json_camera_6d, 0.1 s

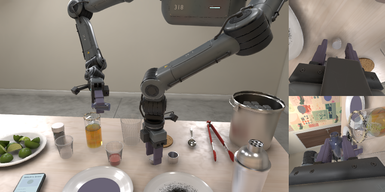R -165 39 829, 27 60 -75, -13 80 59, 29. L 33 217 800, 0 92 39, -42 -36 83, 48. Base. Camera 545, 0 -92 -40
{"right": {"position": [-0.165, 0.039, 0.829], "rotation": [-0.955, 0.059, -0.292, -0.131, 0.796, 0.590], "gripper": 0.029}, "left": {"position": [0.033, 0.217, 0.800], "rotation": [-0.908, 0.167, -0.385, -0.420, -0.357, 0.834], "gripper": 0.048}, "base": [0.000, 0.000, 0.000]}

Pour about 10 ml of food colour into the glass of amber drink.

{"right": {"position": [-0.166, 0.038, 0.827], "rotation": [-0.961, 0.121, -0.248, -0.060, 0.786, 0.615], "gripper": 0.000}, "left": {"position": [0.033, 0.191, 0.789], "rotation": [-0.907, 0.167, -0.386, -0.421, -0.357, 0.834], "gripper": 0.048}, "base": [0.000, 0.000, 0.000]}
